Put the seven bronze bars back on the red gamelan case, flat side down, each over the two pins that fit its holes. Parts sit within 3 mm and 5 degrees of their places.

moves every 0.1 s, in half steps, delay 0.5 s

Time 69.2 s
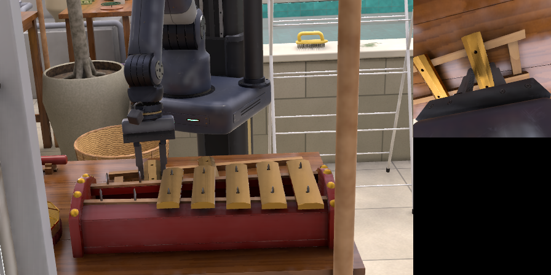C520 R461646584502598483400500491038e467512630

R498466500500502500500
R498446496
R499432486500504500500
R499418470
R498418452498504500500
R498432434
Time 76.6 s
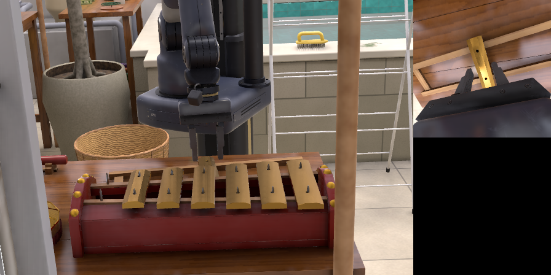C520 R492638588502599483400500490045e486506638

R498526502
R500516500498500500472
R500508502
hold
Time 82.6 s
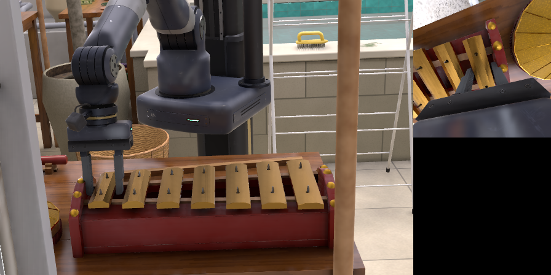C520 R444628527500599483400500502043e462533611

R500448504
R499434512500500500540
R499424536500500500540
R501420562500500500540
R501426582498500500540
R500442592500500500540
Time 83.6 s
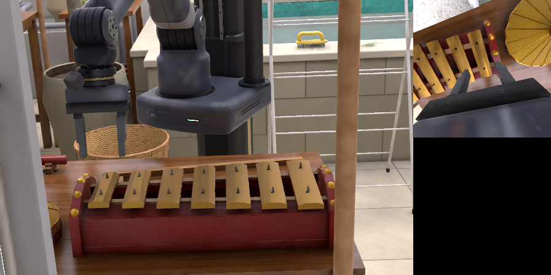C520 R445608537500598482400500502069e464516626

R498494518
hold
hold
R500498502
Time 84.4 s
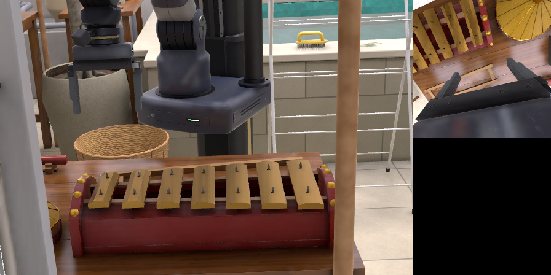C520 R445599557500599483400500502110e466505641

hold
hold
hold
hold
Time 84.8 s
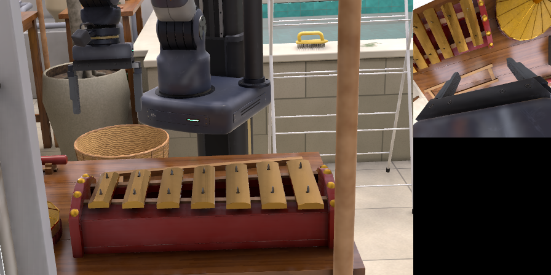C520 R445599557500599483400500502110e466505641

hold
hold
hold
hold
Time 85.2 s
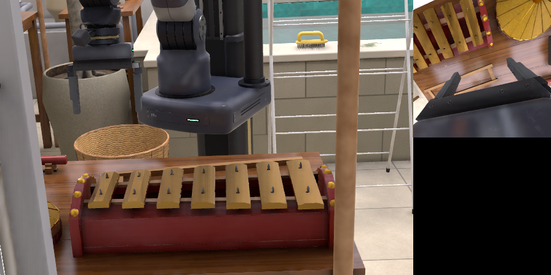C520 R445599557500599483400500502110e466505641

done
